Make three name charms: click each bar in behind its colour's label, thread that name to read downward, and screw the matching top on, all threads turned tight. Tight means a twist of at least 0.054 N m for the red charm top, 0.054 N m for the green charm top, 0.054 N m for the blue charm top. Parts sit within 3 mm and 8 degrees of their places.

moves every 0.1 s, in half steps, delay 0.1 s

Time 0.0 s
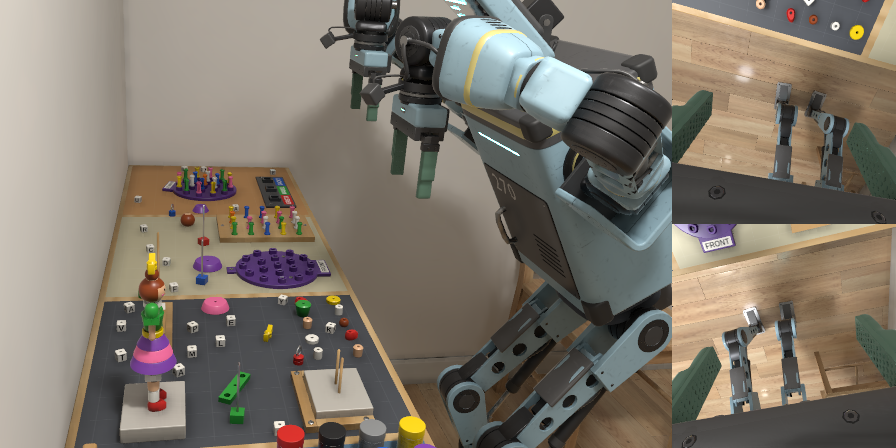C521 R520572596500600500477500597110e529536670 L536580501501600500476500597110e586540445

hold
B503502503
B512507509
B523514518
B534521527
B543526534
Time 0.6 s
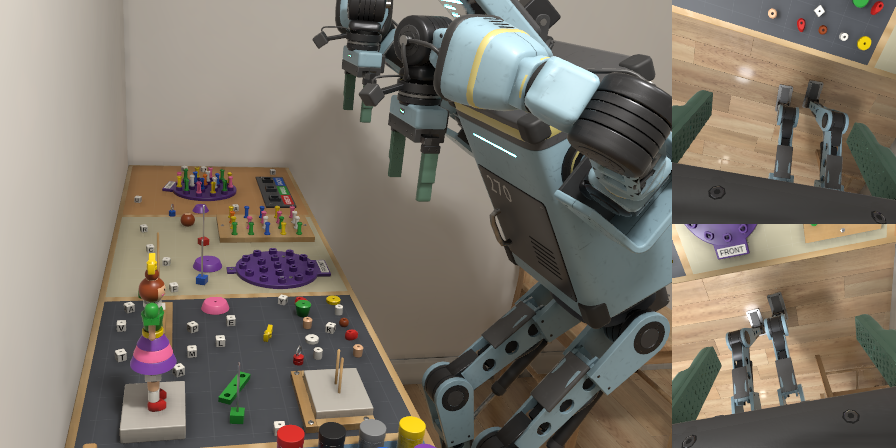C521 R514572587500600499474501596110e522536664 L534579493500600499473501596110e585540440

B549530538
B552532541
B552533542
B551532541
B546528537
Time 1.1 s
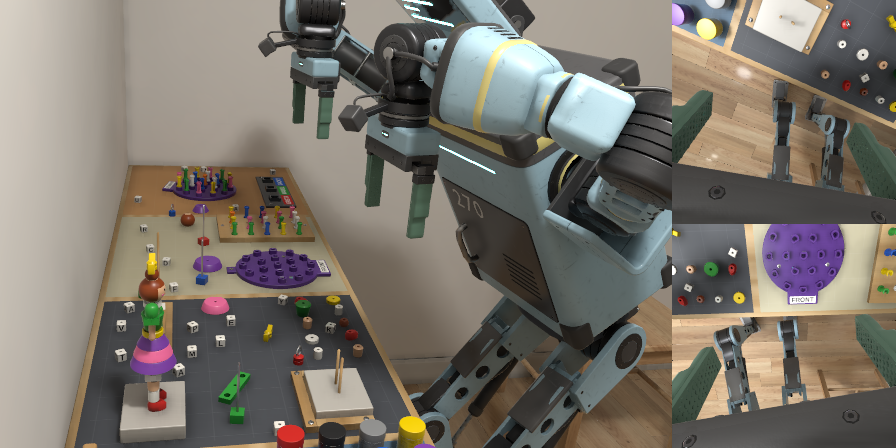C521 R490572542500600500458500591110e484536616 L525580452501600500457500590110e585540407

B539523531
B529518523
B518512515
B507505506
hold
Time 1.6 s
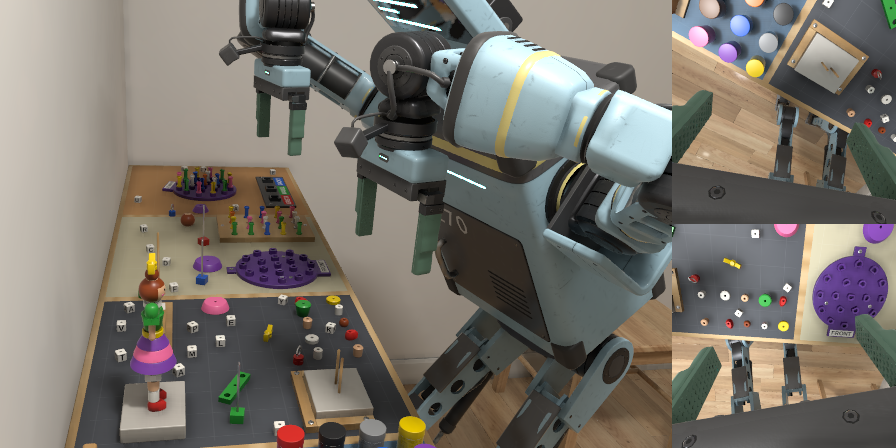C521 R481572519500600500451500587110e470536593 L523580432501600500450500587110e587540392

hold
hold
hold
hold
hold
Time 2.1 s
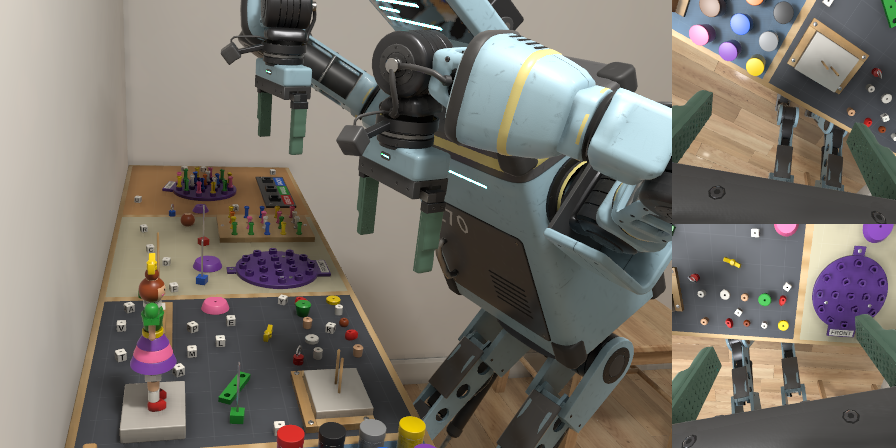C521 R482572520500600500451500587110e470536594 L524580433501600500450500587110e587540393

hold
hold
hold
L525500504
L551500509
L571498512
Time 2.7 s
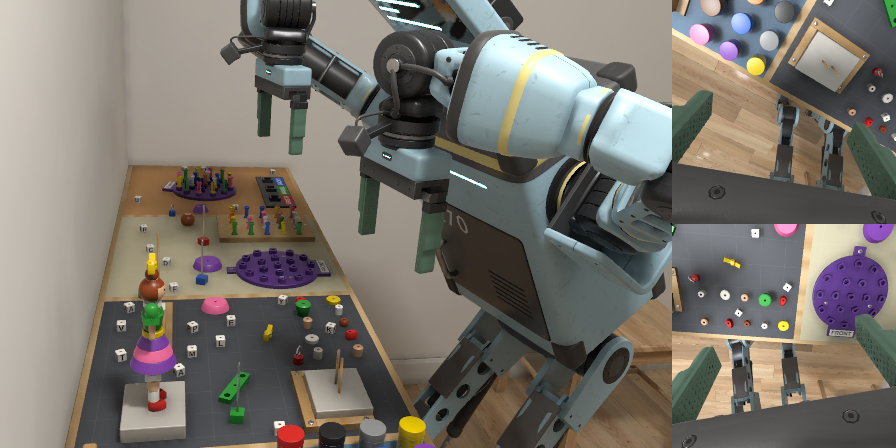C521 R482572520500600500451501587110e470536594 L527580434501600500450500587110e591540391

L579498516
L577498515
L570500514e544520489
L557500511
L542500508
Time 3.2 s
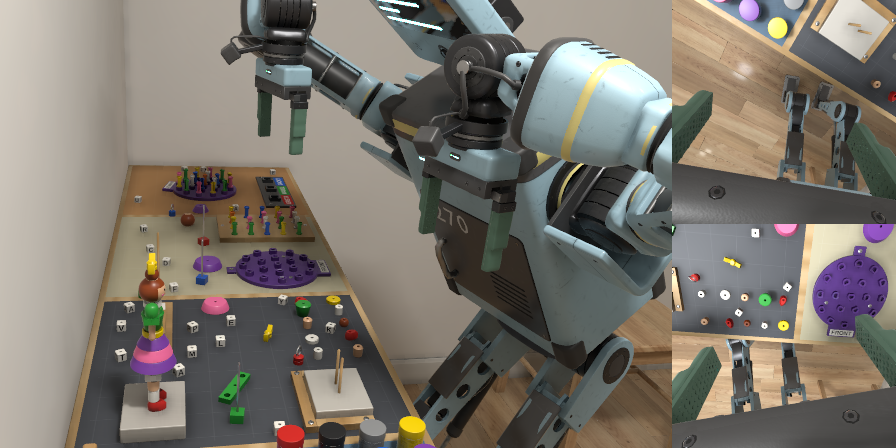C521 R482572520500600500451501587110e470536594 L547580437500600499450501587110e604544388

L522500504
L507500501
hold
hold
hold
R503500500
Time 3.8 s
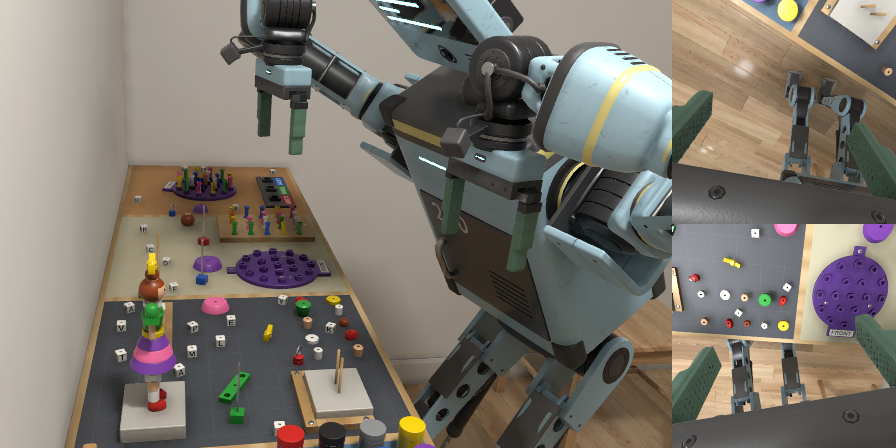C521 R482572520500600500451500587110e470536594 L551580438500600500450501587110e606545388

R504502498498502496500
R511502496495506491500
R516504495493508487500
R521504493494510482500
R527504491493512477500
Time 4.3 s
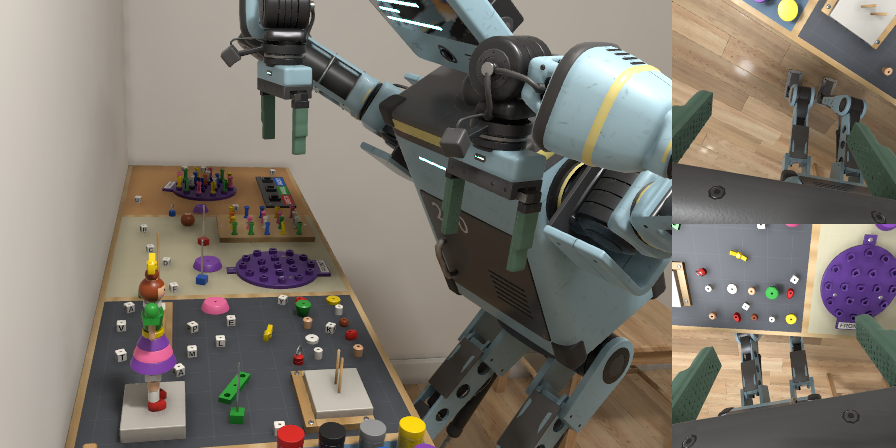C521 R485573519508600496456507589110e470538595 L551580438501600500450501587110e606545388

R533500487489516471500
R537498488487520467500
R541492486487522462500
R542486485488526457500
R544478483490530451500
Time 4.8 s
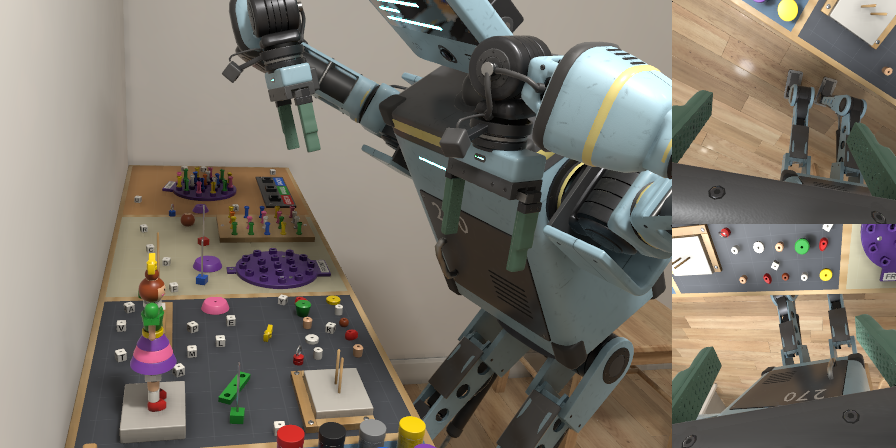C521 R494572515535592481477528593110e468544599 L551580438501600500450501587110e606545388

R542468482491532447500
R540460481493534441500
R535450481495538435500
R524438483497540429500
R511428483501540424500
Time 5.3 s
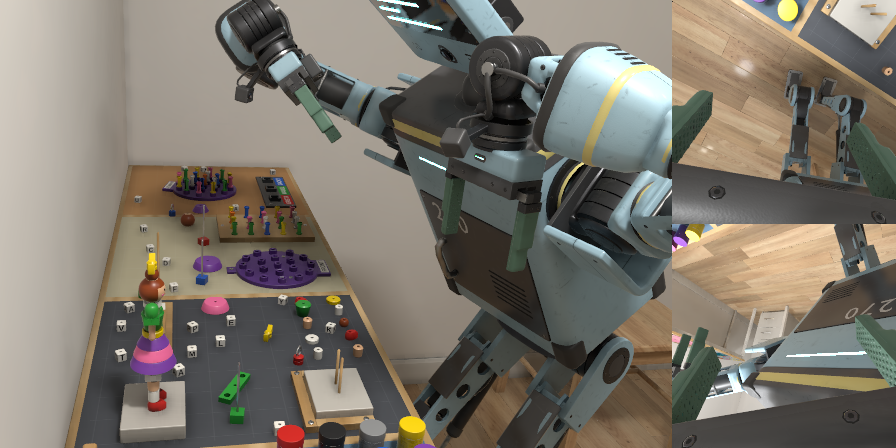C521 R505561510567561458527533590110e468553607 L551580438501600500450501587110e606545388

R497422485503540421500e504544531
R480418487506542414500
R460416489510540409500
R439416493512538403500
R419422500515536400500
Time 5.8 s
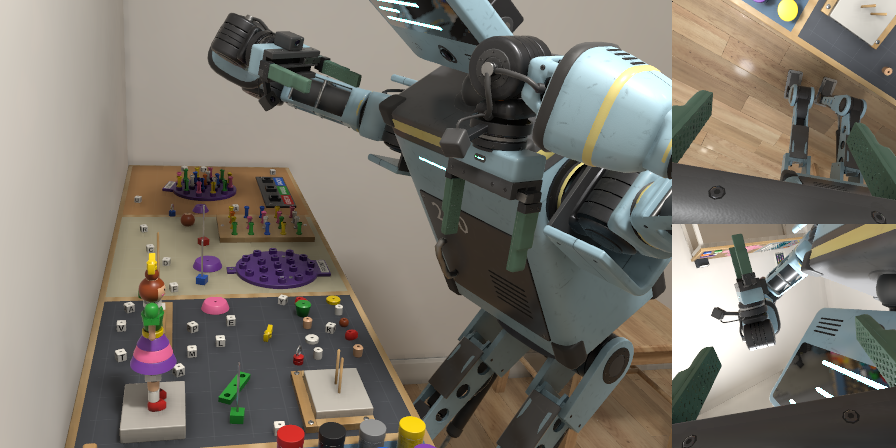C521 R499539507572505431569487571110e471563617 L551580438501600500450501587110e606545388

R401434507515534395500
R383448513516532391500e527536544
R373468520516530388500
R364490528513526386500
R359512535513524383500
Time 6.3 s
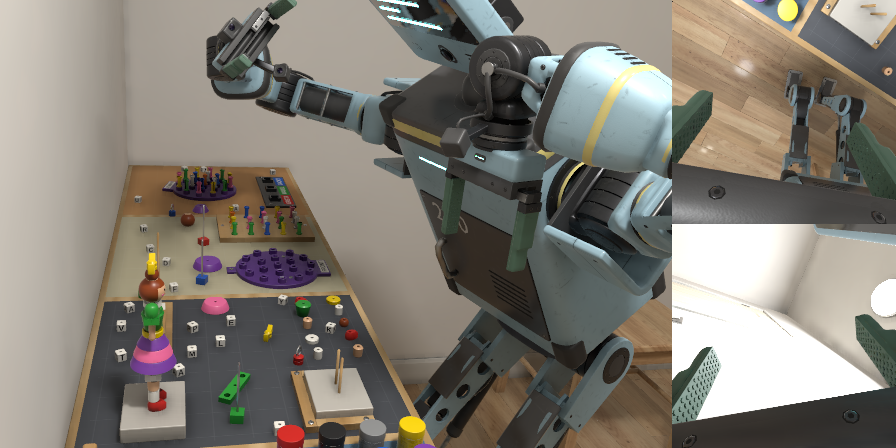C521 R469526511527462412535418546110e478571629 L551580438501600500450501587110e606545388

R360534543511524382500
R367556551507522381500
R380578556504522381500
R395596563504522381500
R410606567506526391500
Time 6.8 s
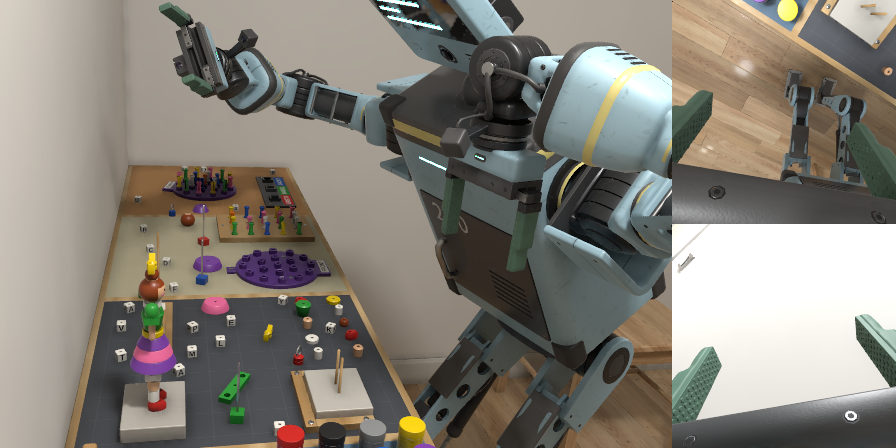C521 R434540524466473410446427542110e489573640 L551580438501600500450501587110e606545388

R420604570512532413500
R429602574518536431500
R444602578521536438500
R460602583519536439500
R477600588519534439500
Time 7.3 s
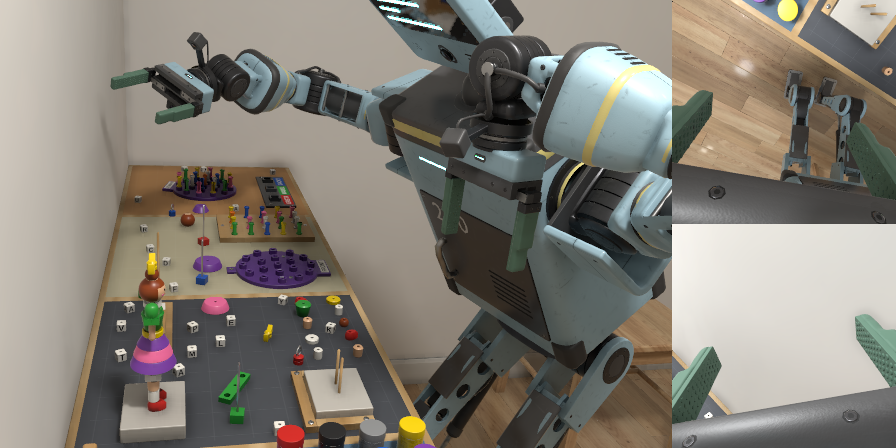C521 R415569545436521426424473559110e497571646 L551580438501600500450501587110e606545388

R494594589520532442500
R508586587519532444500
R521580587519532446500
R530570585518530448500
R539562581517528449500
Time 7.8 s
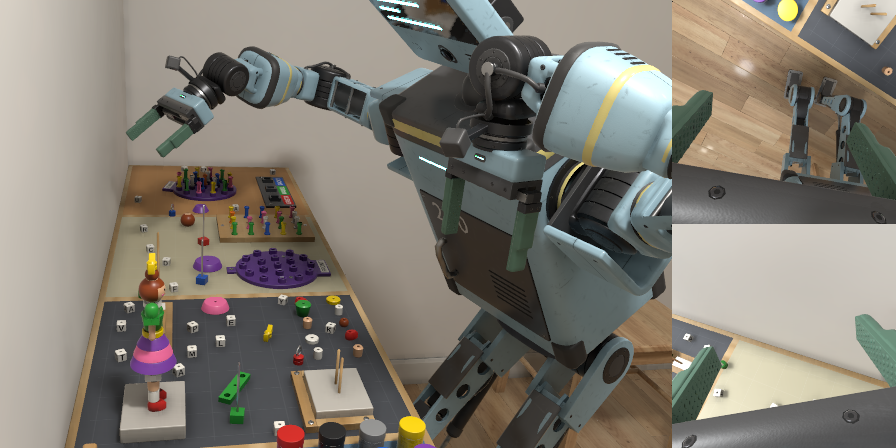C521 R417593569441565453438500578110e503568650 L551580438501600500450501587110e606545388

R545554576517526452500e515486507
R549544571517524455500e515484507
R552536566516522457500
R556528561515520461500
R554518555514518465500
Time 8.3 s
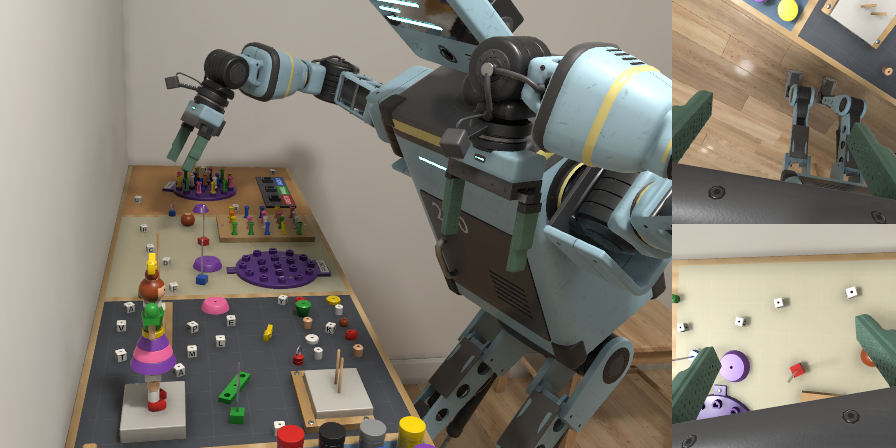C521 R430605588467591475461510591110e507564652 L551580438501600500450501587110e606545388

R548514552515516468500
R538508549515512474500
R531504545516508479500
R528502539514506483500
R524500534512504484500
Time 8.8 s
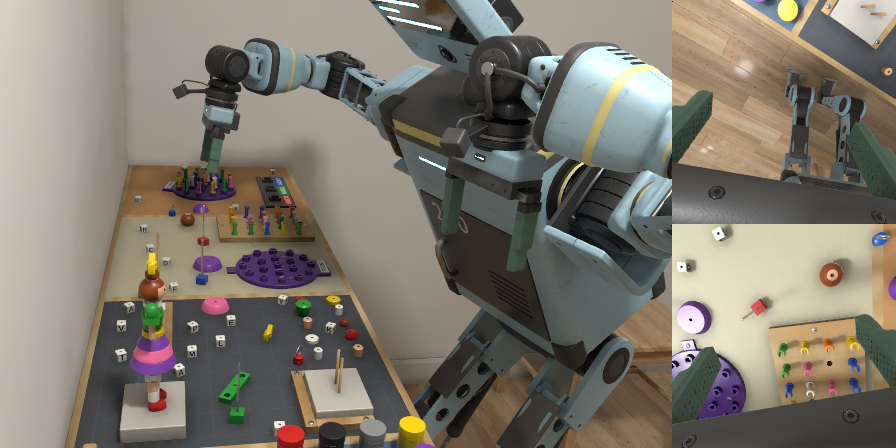C521 R441607601487599490473506596110e509562652 L551580438501600500450501587110e606545388

R521498529510504487500
R517498524509504489500
R514498518507504491500
R510500513505502494500
R507500508502500497500
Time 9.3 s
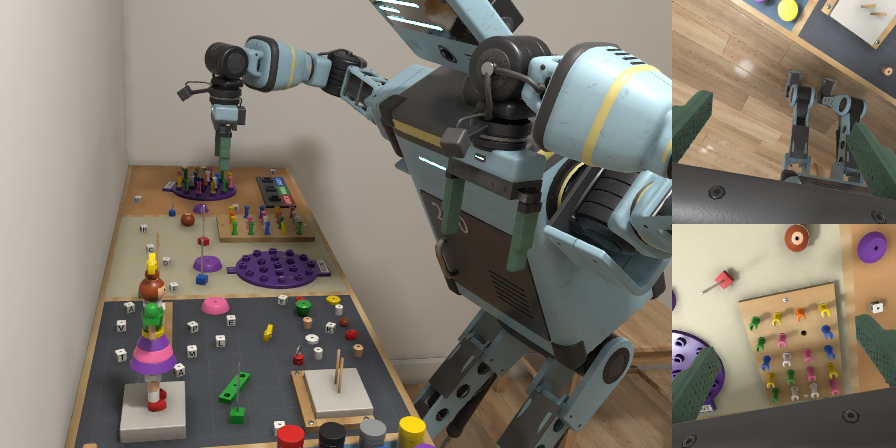C521 R447607608499600499478501598110e510561652 L551580438501600500450501587110e606545388

R505498504501500498500
hold
hold
R498502496500500500460
R491508475500500500460
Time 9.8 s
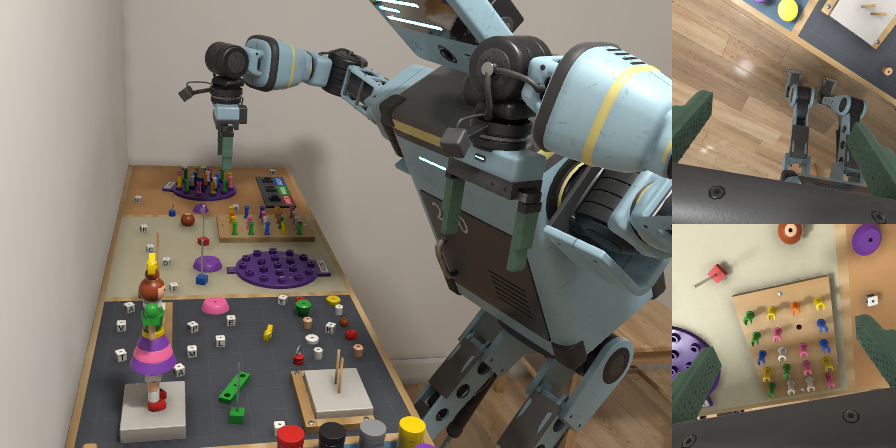C521 R448607609500600500478500598110e510561652 L551580438501600500450501587110e606545388

R485514451500500500460
R482524432500500500460
R479532426500502500460
R480540431500502500464
R483542441
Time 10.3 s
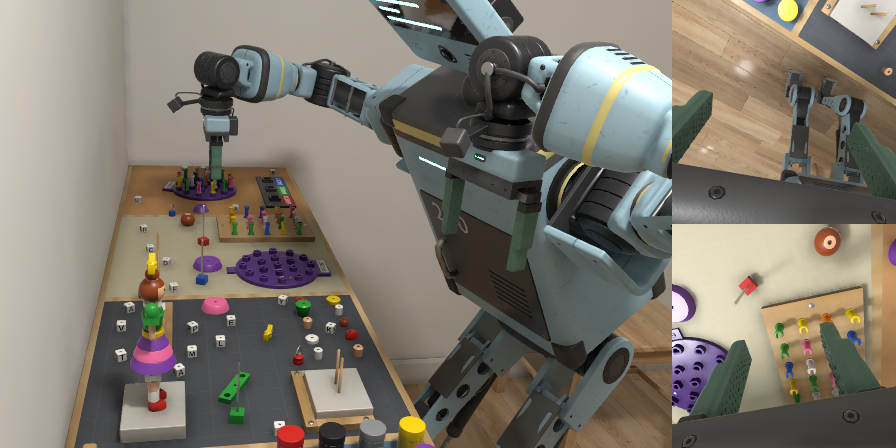C521 R443613594500600500479500598043e496571646 L551580438501600500450501587110e606545388

R489542456
R492536474500500500500
R497522488
hold
hold
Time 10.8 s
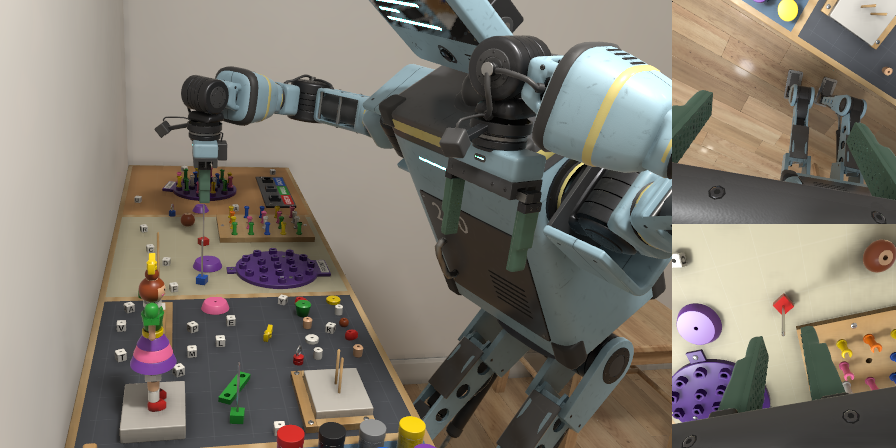C521 R441622585500600500479500598028e491576642 L551580438501600500450501587110e606545388

hold
R499522502500490500500
R499546502500482500500
R500558503500482500500
R499558502500486500500
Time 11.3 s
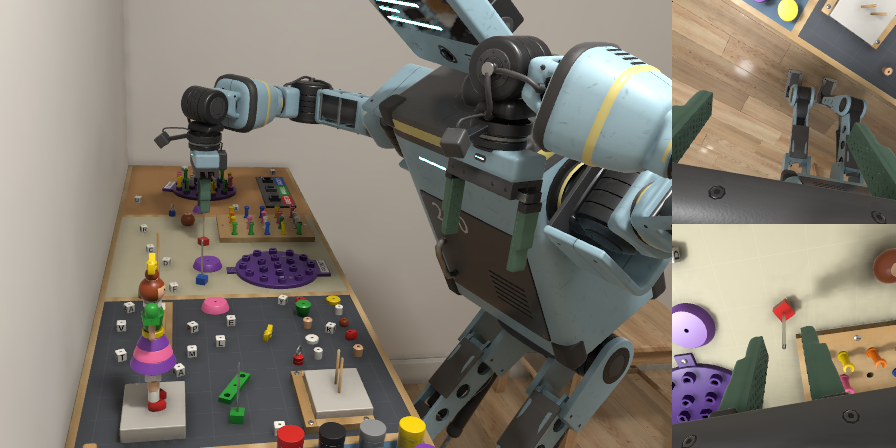C521 R440630586500600500469500595028e492577642 L551580438501600500450501587110e606545388

R500558500500492500500
R500554500
R500544500
R500530500
hold
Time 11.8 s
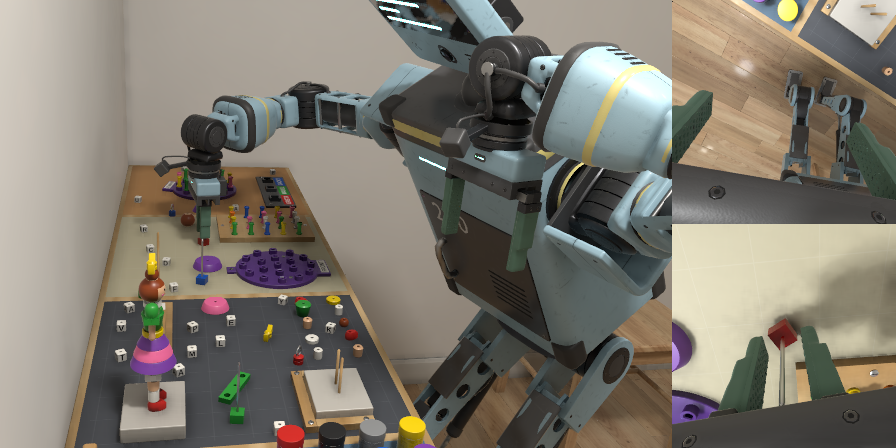C521 R440642586500600501466500594028e492579642 L551580438501600500450501587110e606545388

R501504498
hold
R500500500500500500472
hold
hold
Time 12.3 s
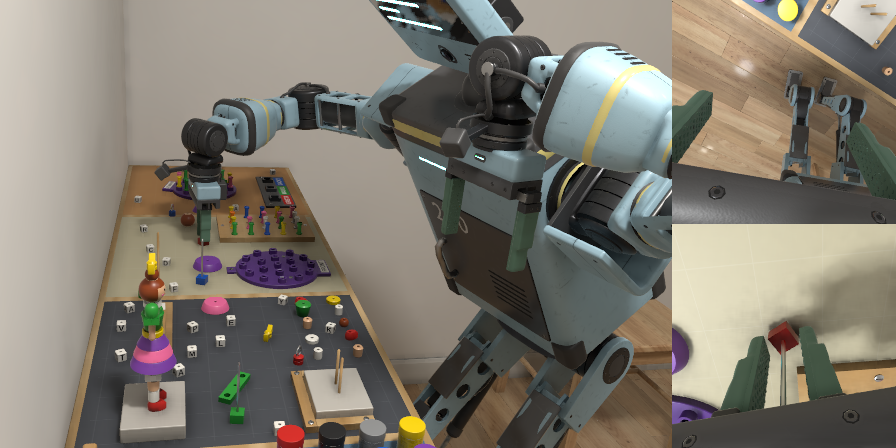C521 R440643586500600501466500594019e492580642 L551580438501600500450501587110e606545388

hold
hold
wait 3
R500468503500502500500
R503436510500504500500
R513424533500510500500
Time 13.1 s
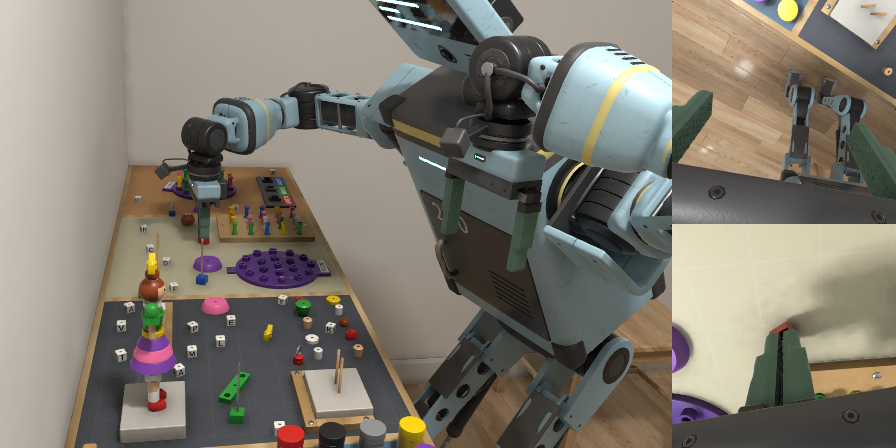C521 R440638586500600500467500594002e493577643 L551580438501600500450501587110e606545388

R525432560501514498500
R532448576500516500500e566436542
R535462585500516500500e575436538
R537474589500516500500e578436530
R537482592501516498500
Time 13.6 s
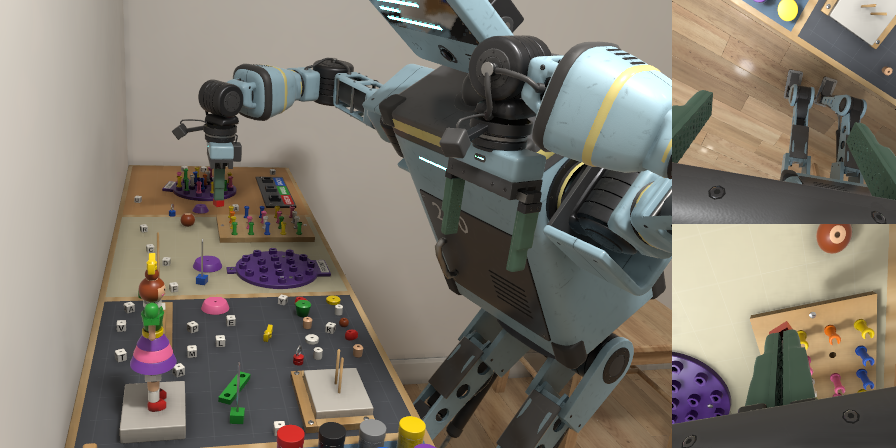C521 R448623604500600500480500598002e510560652 L551579438501600500450501587110e606545388

R539486594501516498500
R539490594500516500500
R539496594500516500500
R537500595500516500500
R537504595501516498500e560482504
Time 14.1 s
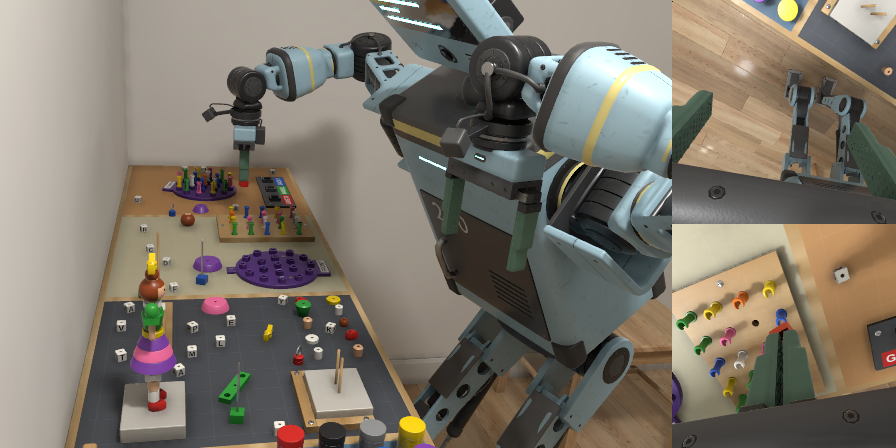C521 R459621630500600500496500600002e531548655 L551580438501600500450501587110e606545388

R539510594501516498500
R537516592500516500500
R536522591500516500500
R533532584502516501500
R530542572502514501500
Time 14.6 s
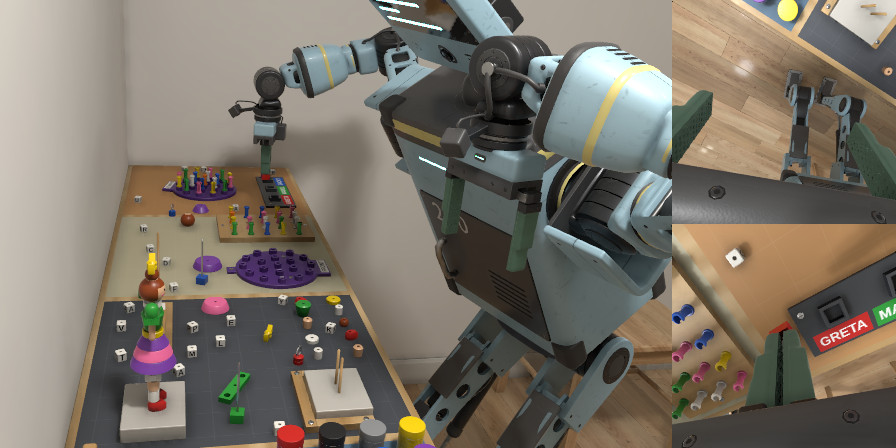C521 R469625655500600500511500599002e542546656 L551580438501600500450501587110e606545388

R520548549501512498500
R509546525501508498500e495518506
R502528507
hold
R501500498
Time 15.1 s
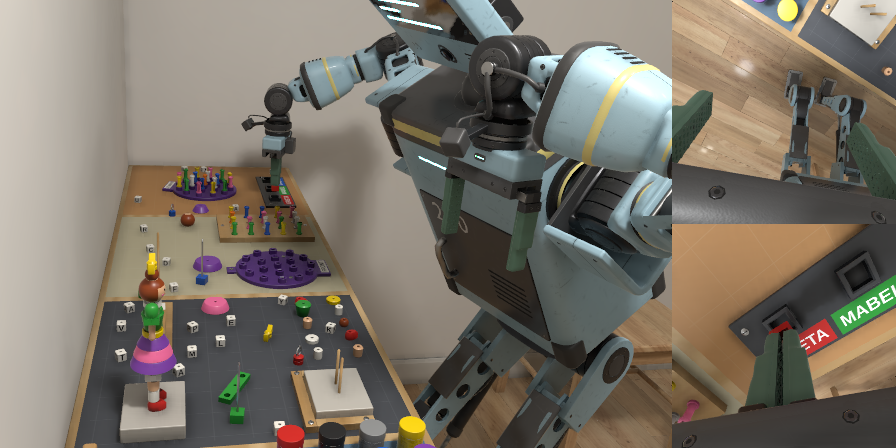C521 R473636664501600501519499598002e542549657 L551580438501600500450501587110e606545388

hold
hold
R498506499499498502500
R500512497497496500500
R501514498
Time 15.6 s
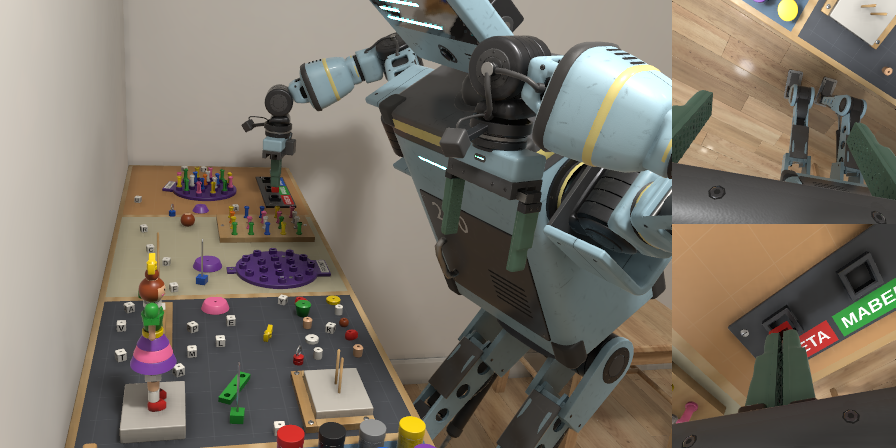C521 R473637664500600500517500599002e542549657 L551580438501600500450501587110e606545388

R500514500
R500512500
R500510500
R500508500
R500508500
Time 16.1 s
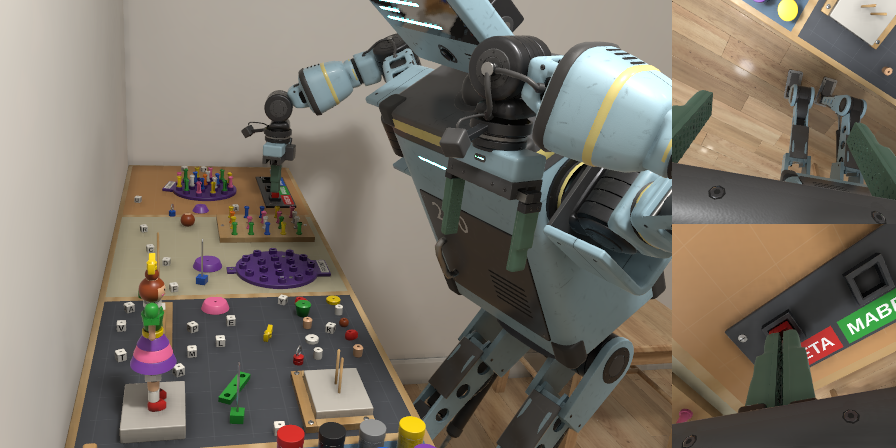C521 R473640663500600499517501599002e541550657 L551580438501600500450501587110e606545388

hold
hold
hold
R500508500
R500514500
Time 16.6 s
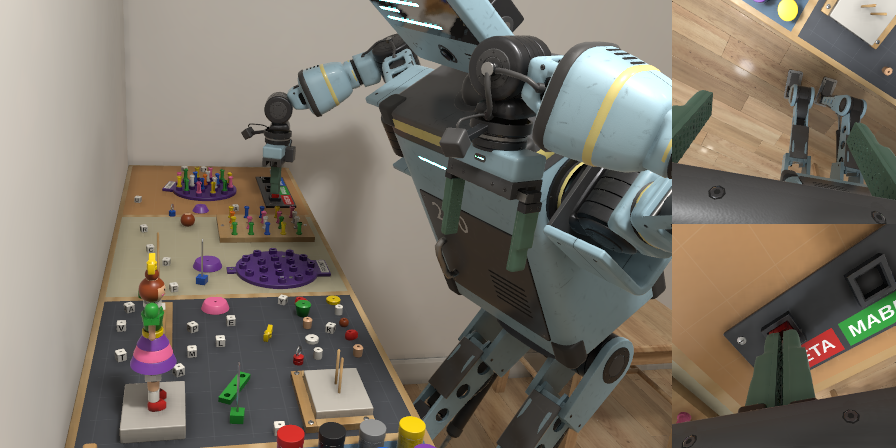C521 R473641664500600499517500599002e541550657 L551580438501600500450501587110e606545388

R500518500
R500524500
R500530500
R500534500
R500534500
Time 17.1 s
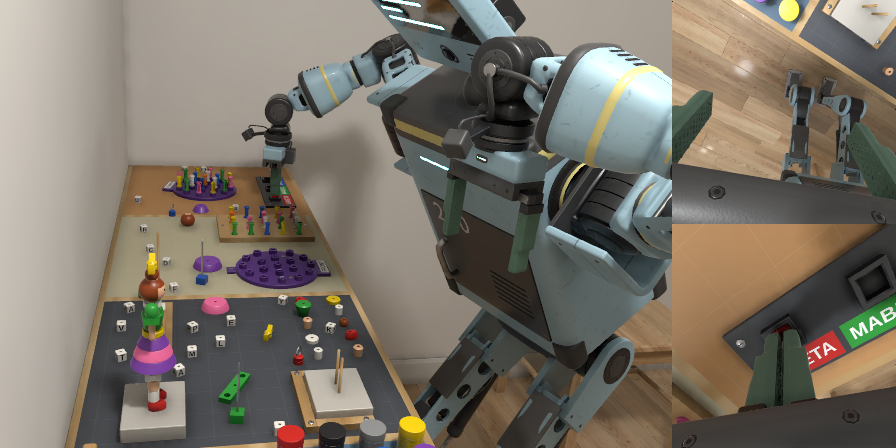C521 R473642664499600500517500599002e540551657 L552580437500600500450500587110e606545388

R500534500
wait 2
R500520500
R500506500
R500500500
R500496500
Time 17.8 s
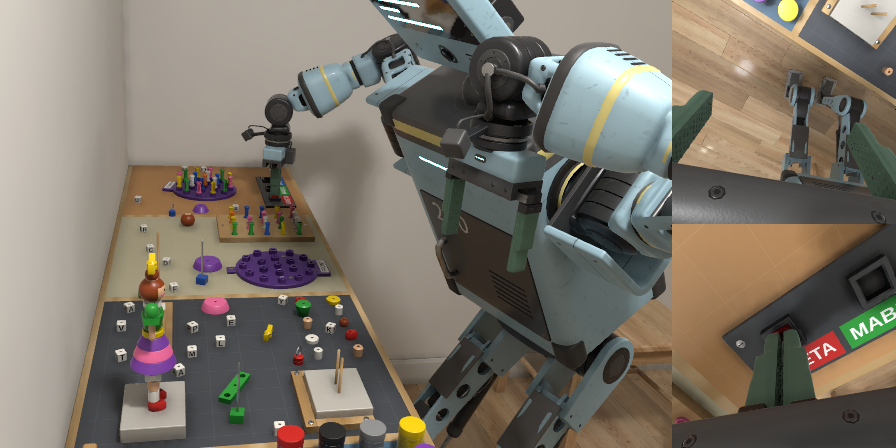C521 R473642664500600500517500599002e540550657 L551580438501600500450501587110e606545388

hold
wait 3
R500500500500498500526
hold
R500500500500500497500
hold
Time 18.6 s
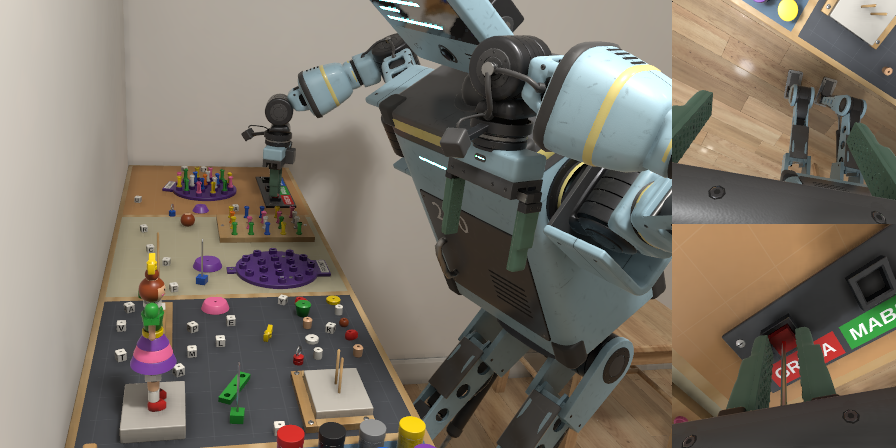C521 R473642664500600500516500599028e540550657 L551580438501600500450501587110e606545388

hold
hold
R501466498
R500430500
R502408501e531478493
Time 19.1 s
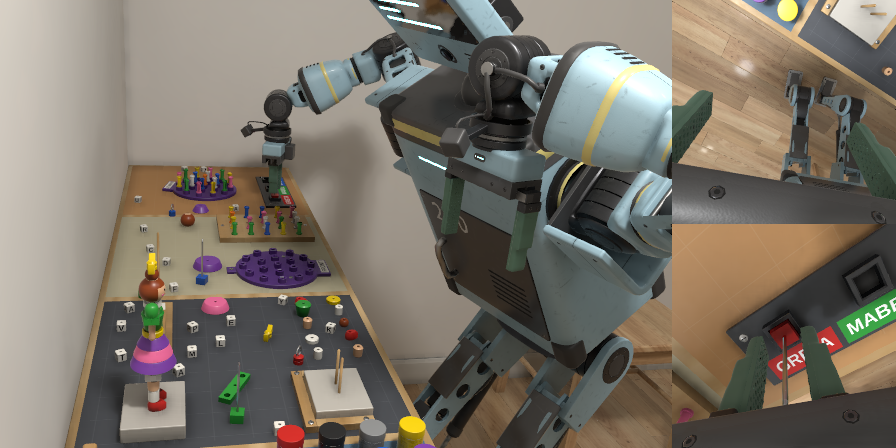C521 R473634664500600500516500599028e542548656 L551580438501600500450501587110e606545388

R501406493500498500500
R492428461500488500500
R484454426500478500500
R480474406500474500500
R482486400498474499500
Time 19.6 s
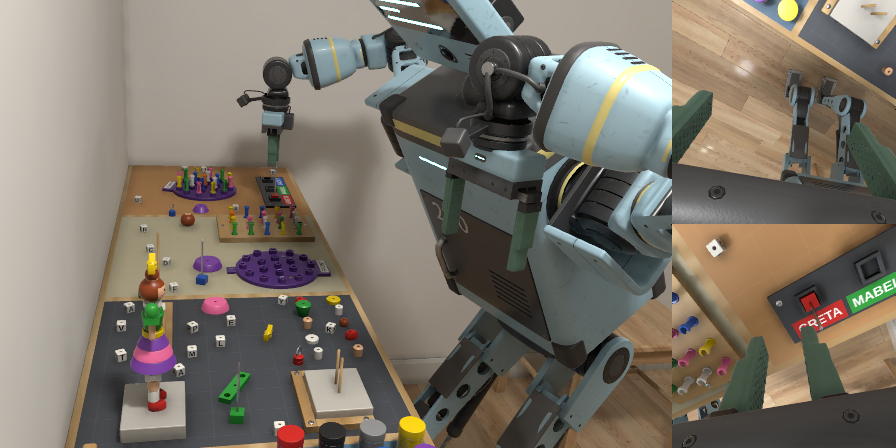C521 R471618653500600500505500600028e545544655 L551580438501600500450501587110e606545388

R482492400498474499500
R479494400500474500500
R479496400500474500500e452518503
R480496398498474499500
R482498400498474499500
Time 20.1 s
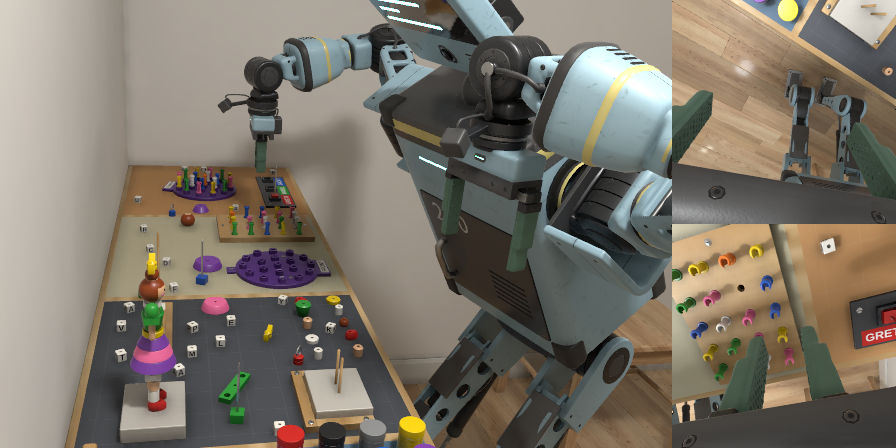C521 R465615625501600501481500598028e535545655 L551580438501600500450501587110e606545388

R480500398500474500500
R480500398499474502500
R480500398499472502500
R479502400500474500500
R479502400500474500500
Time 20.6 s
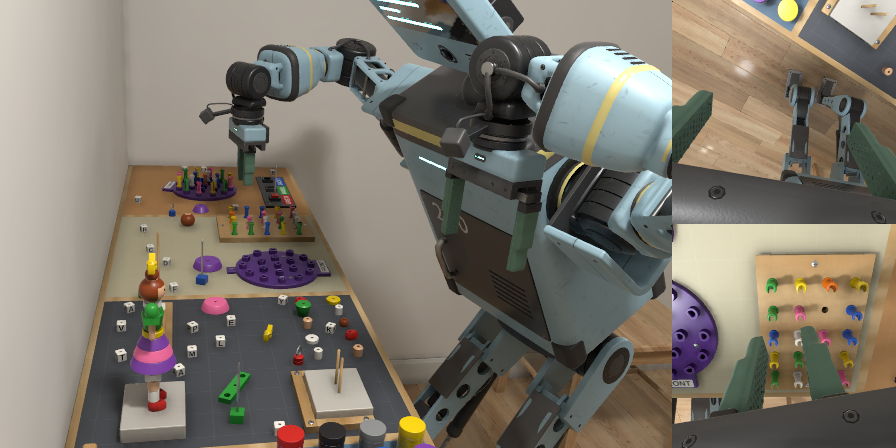C521 R459615595500600501454499589028e510558652 L551580438501600500450501587110e606545388

R479504400498474499500
R480504398498474499500
R480506398500474500500e403600422
R480508398500474500500e414580412
R480508398499474502500e426552412
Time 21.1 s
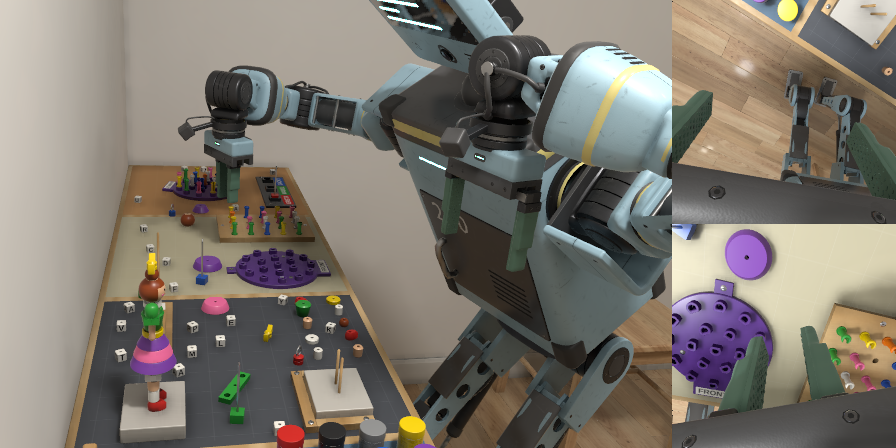C521 R453616568501600501434500575028e483584634 L551580438501600500450501587110e606545388

R481510397499474502500e435524414
R481512401500474500500e443500417
R483516408500474500500e452490425
R487518426500480500500e467496441
R489516446499486502500
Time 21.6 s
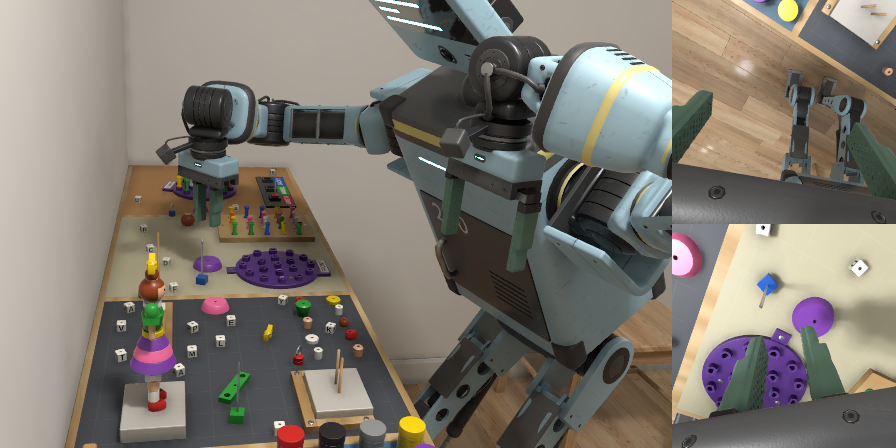C521 R448620542501600502419500558028e469586613 L551580438501600500450501587110e606545388

R494510472499492502500
R499504492
hold
hold
R500522503498498499500
R500546503498496499500
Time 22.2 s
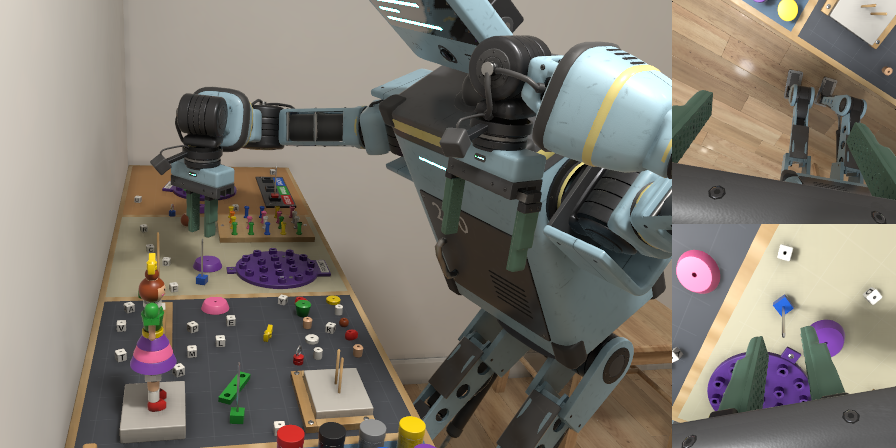C521 R447621539500600501417499555028e468587609 L551580438501600500450501587110e606545388

R500558503500496500500
R500560500
R501560498500498500500
R500556500
R500542500
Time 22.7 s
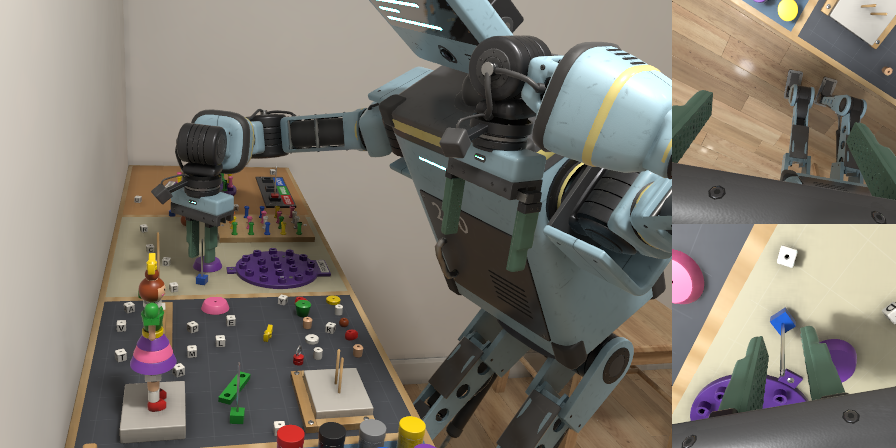C521 R448638539501600501415500552028e470593611 L551580438501600500450501587110e606545388

R500528500
R503516500
hold
hold
R499498502500500500472
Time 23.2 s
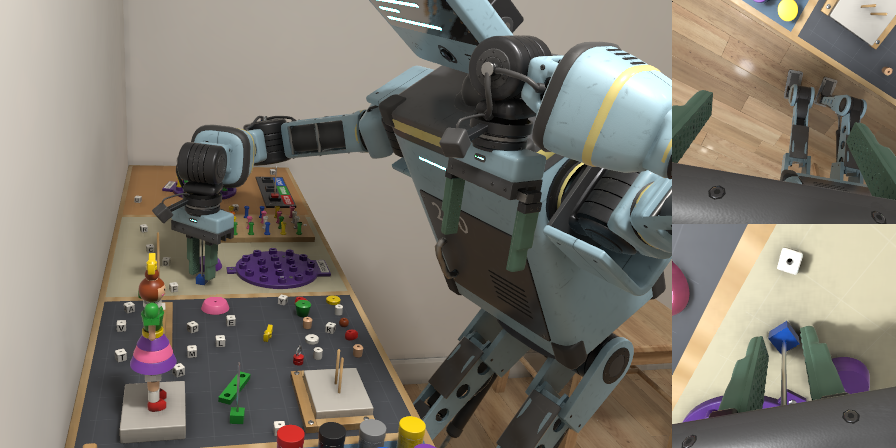C521 R448643539501600501415500552028e471595612 L551580438501600500450501587110e606545388

hold
hold
hold
hold
hold
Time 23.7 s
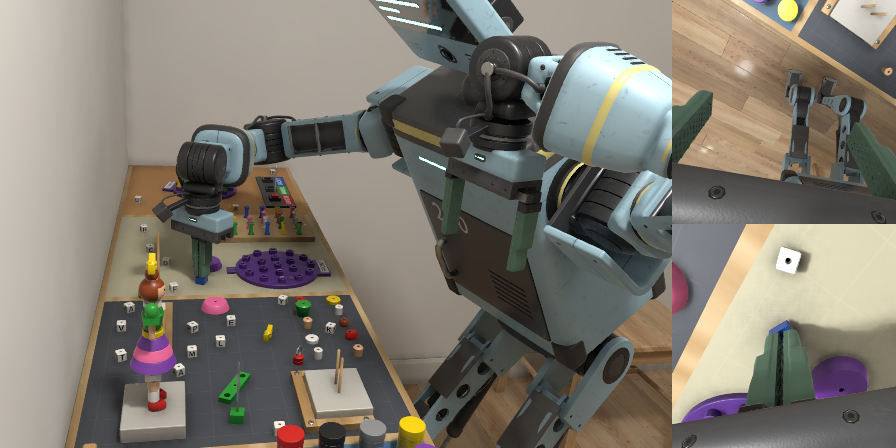C521 R448643539501600501415500552002e471595612 L551580438501600500450501587110e606545388

R501466506500502500500
R501436516500506500500
R504432546500514500500e511460539
R508444577500520500500
R511458597500522500500
